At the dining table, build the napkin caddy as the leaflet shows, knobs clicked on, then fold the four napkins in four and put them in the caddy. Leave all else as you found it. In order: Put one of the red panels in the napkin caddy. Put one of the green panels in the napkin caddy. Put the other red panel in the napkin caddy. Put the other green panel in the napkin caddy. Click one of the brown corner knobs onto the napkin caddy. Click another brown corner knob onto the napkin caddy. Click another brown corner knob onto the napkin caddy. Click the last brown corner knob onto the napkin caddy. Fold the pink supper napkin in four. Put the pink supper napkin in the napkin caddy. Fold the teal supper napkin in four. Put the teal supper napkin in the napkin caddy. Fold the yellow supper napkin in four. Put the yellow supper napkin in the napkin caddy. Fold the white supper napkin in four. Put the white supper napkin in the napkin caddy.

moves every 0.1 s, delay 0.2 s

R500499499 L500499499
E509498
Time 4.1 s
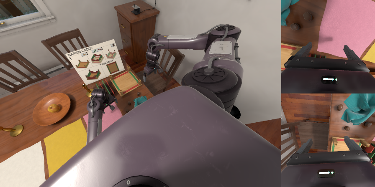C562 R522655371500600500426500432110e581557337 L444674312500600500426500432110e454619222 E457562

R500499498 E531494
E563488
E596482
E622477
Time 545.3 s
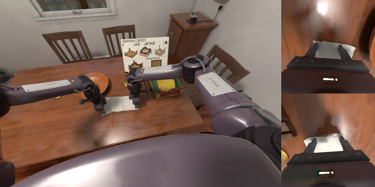C556 R493666339500600500514500401079e557564322 L432666327500600500479500598070e394554279 E488556

L498500503500502501500
R502501500 L499500502500501500500
hold
hold
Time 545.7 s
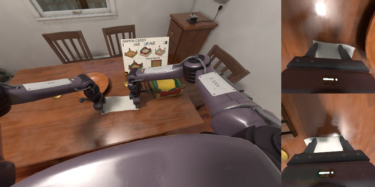C556 R494666339500600500514500401079e558563322 L431666329500600500484500599070e395554279 E488556

L500500499
hold
R501499500500499500500 L500498499
R501497500500498500500 L500496499
R500492499500497500504 L500491499
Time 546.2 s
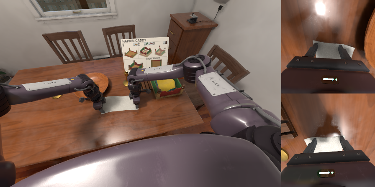C556 R494666339500600500515500401079e558563322 L431666329500600500484500599070e395554279 E488556

R500485498500496500500 L501485499
R499482499500494500506 L500482498
R496484500500492500500 L499482496
R494487501500489500509 L497484494500500500497
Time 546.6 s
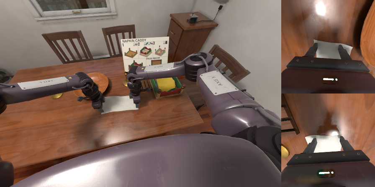C556 R494661339500600500521500402079e558560322 L430661329500600500484500599070e393551278 E488556

R493491501500486500500 L495487493
R491494502500484500500 L494489492500499500500
R490495502500484500500 L493489491
R489495501500484500505 L492490490500499500500
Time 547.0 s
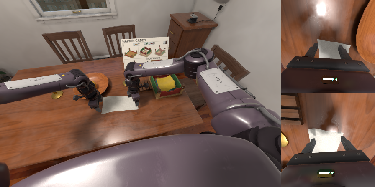C556 R490657340500600500541500409088e555557322 L428655326500600500483500599070e390548274 E488556

R489495502501484500500 L492490489500499500494
R489496502500484500503 L492490489500499501492
R490497502500484500500 L493490490500499501500
R490497502500483501500 L493491490500499500497
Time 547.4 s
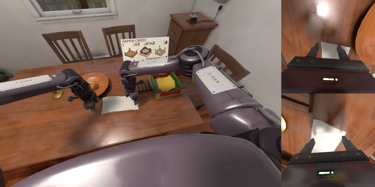C556 R485655341500600500562500422096e549555322 L424650322500600500482500598059e386546269 E488556

R489497502500483501500e484493498 L492491490500499500500e494494490
R488497502500484500505 L492491489500499500500e495494491
R488498502501484500500 L492492489
R488499503501484500500 L491493488500499500497
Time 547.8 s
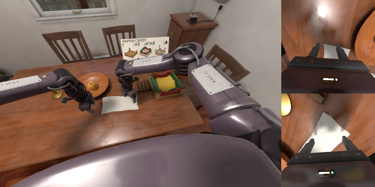C556 R480654343500600499580499440101e543552322 L420647318500600500481500598056e382544264 E488556

R488500503500484500500 L491494487
R487500503500484500503 L490494487
R487501503500484501500 L490494487
R487501503500483501500 L489495487
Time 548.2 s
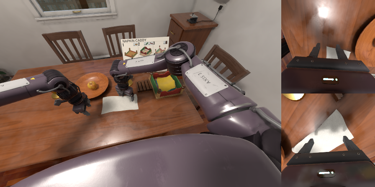C556 R474654344501600500592499462104e536551320 L416644313500600500480500598053e379543257 E488556

R487502503500483500500 L489495487
R486501503500484500504 L489495487500500500497
R486502503500484500500 L489495486
R487502503501484500500 L490495486
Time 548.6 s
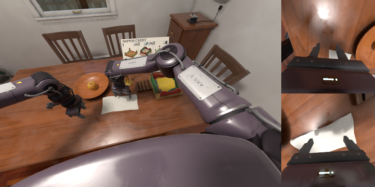C556 R467655346500600500599500487108e528552317 L411642307500600501480499598053e376543249 E488556

R488501503501485501500 L491495488
R491501502500488501500e485510492 L493496490500500501496
R494501501500492500500 L496497493
R498500500500496500500 L498498496
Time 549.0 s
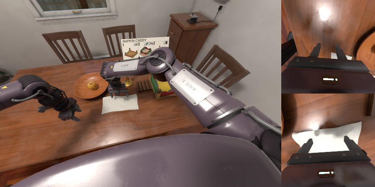C556 R461656348500600500600500509108e521554314 L406640302500600501480499598049e374544242 E488556

R500499499500498500500
hold
R502499499
hold
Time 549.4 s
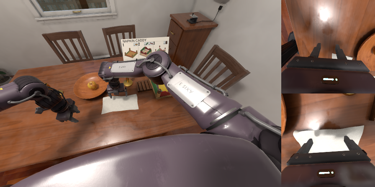C556 R460656348500600500599500514108e519555312 L406640301499600500480499598049e374544241 E488556

R502500499
R502502499
R501504500500501500500
R501506502501502501500
R501508503501502501500
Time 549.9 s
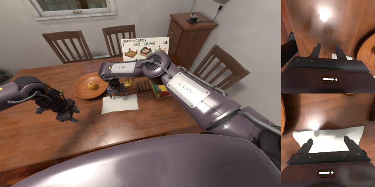C556 R460658349500600500599500513108e518556312 L406640301499600500480499598049e374544241 E488556

R502510502500502500500e492517491
R502509501500502500500
R503508500
R502506499
